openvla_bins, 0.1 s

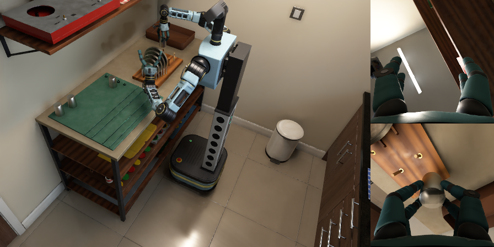R -173 -657 2144, -10 69 72, -51 -66 56, 30, tips 19 -23 131, 19 23 131, -19 22 131, -19 -22 130. L -214 -436 1701, 5 -96 -27, -100 -4 -7, 112, tips 19 66 131, 19 -66 131, -19 -66 131, -19 66 131. Base. Camera 2128, 10 -69 -72

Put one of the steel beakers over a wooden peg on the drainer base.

123 138 121 130 123 122 34 128 128 128 128 128 128 128 128 128 128 128 128 128 128 128 128 128 128 255 128 128 128 128 128 128 128 128 128 128 128 128 128 128 128
